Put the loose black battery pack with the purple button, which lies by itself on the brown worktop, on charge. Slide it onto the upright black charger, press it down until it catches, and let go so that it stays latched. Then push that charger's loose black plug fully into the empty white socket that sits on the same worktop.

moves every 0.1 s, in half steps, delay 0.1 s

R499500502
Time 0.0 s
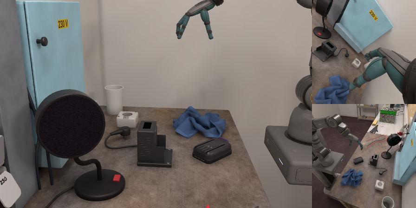C518 R531524496500600500400500509081t513490603i518589604m503590605e630502488

Rt500499500i500502500
Rt500493497i500508496m500505498
Rt498486492i500515491m500512493
Rt500483489i500516490m500517489
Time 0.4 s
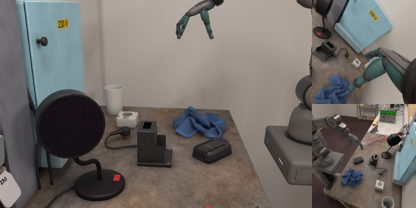C518 R531524496500600500400500509081t512486602i518591603m503592604e631502488

Rt498485489i500517488m500514490
Rt501491492i500512490m500511491
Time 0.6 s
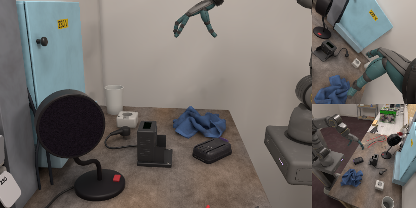C518 R531524496500600500400500509081t512478597i518599600m503600600e631502488

Ri500508492
hold
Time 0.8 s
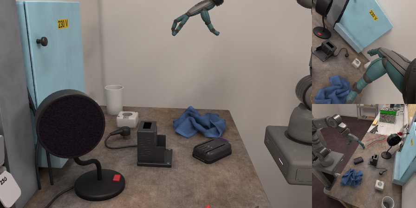C518 R531524496500600500400500509081t511471591i518606595m503607594e631502488

hold
Ri500499500m500500501
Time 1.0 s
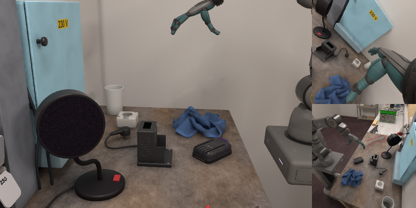C518 R531524496500600500400500509081t513469589i518610591m503610591e631502488

R501506498500494500500t500501500i500497502m500499500
R504516495500484503500t500506505i500491506m500497502
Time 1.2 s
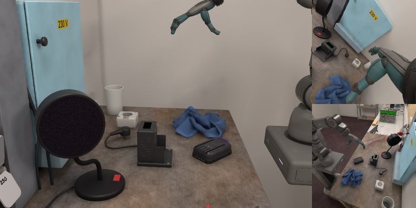C518 R531524496500600500400500509081t513469589i518610591m503610591e631502488

R509530487502470504500t500504504i500496503m500495504
R514546481503454507500t500507505i500494503m500497502
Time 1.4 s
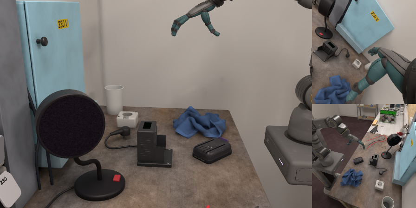C518 R531525495499600500400499504081t513472591i518605594m503609592e631502488

R519562474504438508500t500499499i500499501m500499501
R524574470506426509500t500501501i500496503m500495504
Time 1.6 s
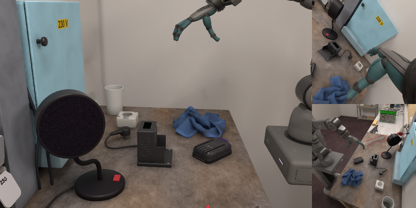C518 R532528494498600501400498495081t513474593i518604595m503607594e633502488

R525582469505420511500t500500501i500498502m500496503
R526584467505416511500t500504504i500496503m500495504
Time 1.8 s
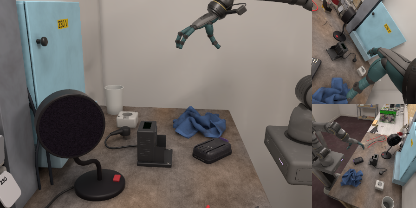C518 R534535491495600502404496471081t513474593i518602596m503605596e636502489

R525586466505414511500t500503502i500497502m500495503
R525586466506414512500t500503502m500496503
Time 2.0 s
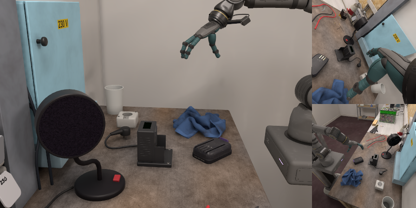C518 R536540489493600502411494455081t513475595i518600597m503603597e638502489

R525586466506414512500t500503502
R527586465506414512500t500503502
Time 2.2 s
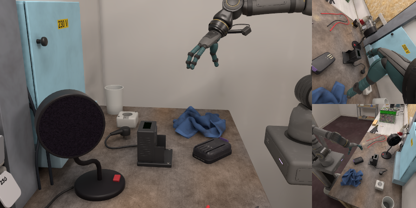C518 R538547486489599501424493436081t513477596i517598598m503600599e637502490

R527586465505414511500t500507503i500495502m500497501
R527588465505414511500t501516506i500487505m500493502
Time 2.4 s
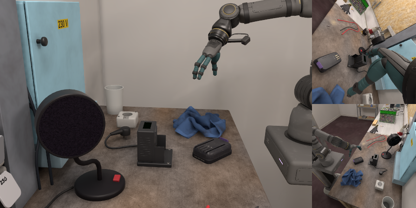C518 R540554483486599500441492420081t513479598i517598599m503599600e635502491

R525588466505414511500t500501500i500501500m500500501
R525586466506414512500t500504501i500499500m500499500
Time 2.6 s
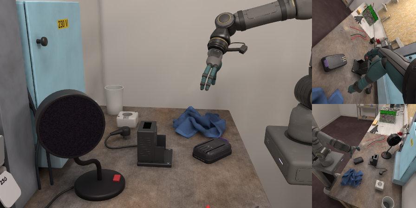C518 R542560480484599498461491408081t513484600i517594601m503596601e632502491

R525586466506414512500t500492497i500507497m500504499
R526586467505412511500
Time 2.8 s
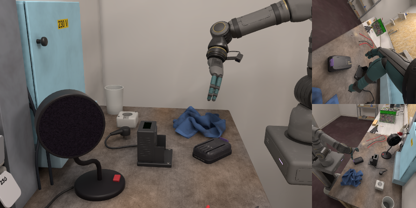C518 R544569477481598495489493401081t513487601i518594601m503596601e627502491

R527586465505412511500
R526584467505414511500
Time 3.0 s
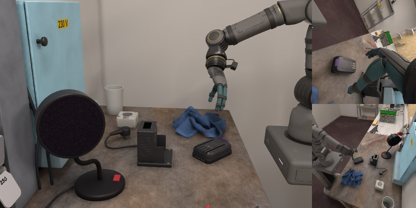C518 R546576474480598491513494401081t513482599i518597599m503598601e622503490

R524578470505422511500
R520570472504432508500
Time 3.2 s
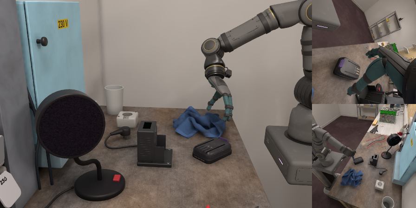C518 R548583471479597488536496407081t513481599i518597599m503598600e617503489

R515554479503448507500
R511538485502462504500
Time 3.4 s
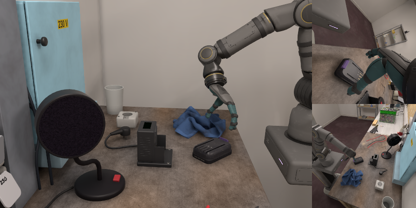C518 R550588469479597485553498415081t513481599i518597599m503598600e612505488

R506520492500478503500
R502510497502488501500
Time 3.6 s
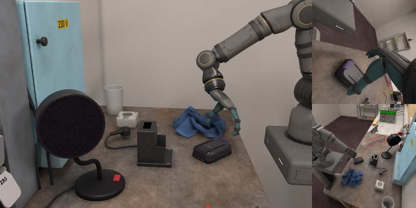C518 R551591468480597484560499420081t513481599i518597599m503598600e609506487

hold
hold
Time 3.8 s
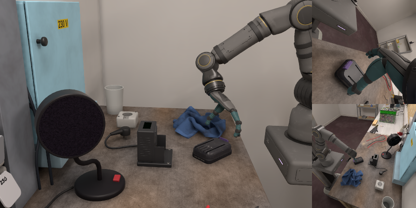C518 R551592467480597483563500423081t513481599i518597599m503598600e608506487

hold
hold
hold
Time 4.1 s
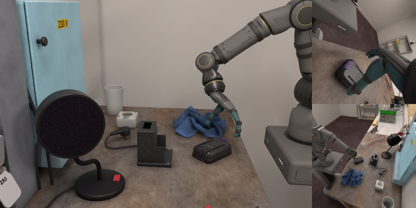C518 R551592467480597483564500423081t513481599i518597599m503598600e608506487

hold
R499498504
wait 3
